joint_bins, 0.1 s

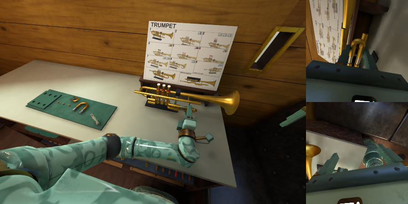R joints 90 79 -66 125 -130 133 -122, 360 -360 240, -1 0 -100, -87 -50 1, 110. L joints 41 1 -82 89 -25 -100 28, 502 -67 99, 100 0 -1, -1 0 -100, 37. Torso joints 330. Base. Head 15 48. Camera 145 20 525, 65 17 -74, 26 -97 0

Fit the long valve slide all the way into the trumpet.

128 128 128 128 128 128 128 255 128 129 128 128 127 128 129 67 128 128 128 128 128 128
